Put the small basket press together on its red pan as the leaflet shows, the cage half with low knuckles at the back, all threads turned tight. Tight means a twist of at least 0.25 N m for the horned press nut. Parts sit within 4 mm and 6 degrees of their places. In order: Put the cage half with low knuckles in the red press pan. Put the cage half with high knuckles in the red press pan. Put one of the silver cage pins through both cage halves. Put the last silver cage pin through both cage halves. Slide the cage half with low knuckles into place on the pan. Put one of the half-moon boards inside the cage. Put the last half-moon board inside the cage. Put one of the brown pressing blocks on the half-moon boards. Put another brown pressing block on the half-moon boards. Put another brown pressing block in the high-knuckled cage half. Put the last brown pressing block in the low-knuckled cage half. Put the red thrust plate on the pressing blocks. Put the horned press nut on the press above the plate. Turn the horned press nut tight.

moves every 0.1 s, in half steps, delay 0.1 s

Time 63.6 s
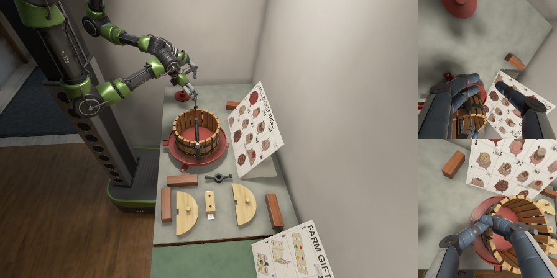C551 R481676457554583487530466411000t500494643i512497641m488514644e386631398 L475676496541591491587464533028t500523645i512478646m488478646e359621531

R498540499t500521486i500489494m500490498
R499540497t500518489i500491496m500495501
R499534497t500492504i500506506m500510509
R499526497m500507507
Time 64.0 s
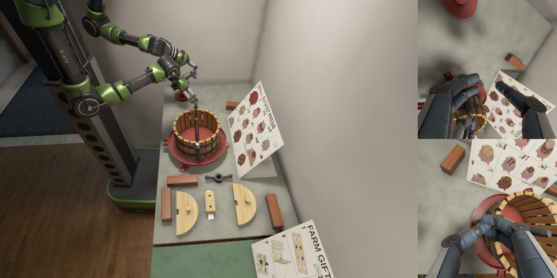C551 R481683457554583487530466411000t500498642i512498641m488500640e386631398 L475676496541591491587464533028t500523645i512478646m488478646e359621531

R499520497m500505505
Ri500505503m500501503
Rt500512494i500496498m500494497
Rt500524486i500488493m500485492
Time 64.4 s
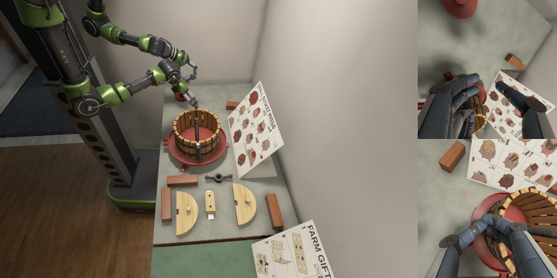C551 R480686457554583487530466411000t500491645i512498644m488504646e386631398 L475676496541591491587464533028t500523645i512478646m488478646e359621531

R501502496t500531479i500481488m500479487
Rt500528481m500481488
Rt500523485i500484491m500484491
R500498500t500518489i500489494m500488493
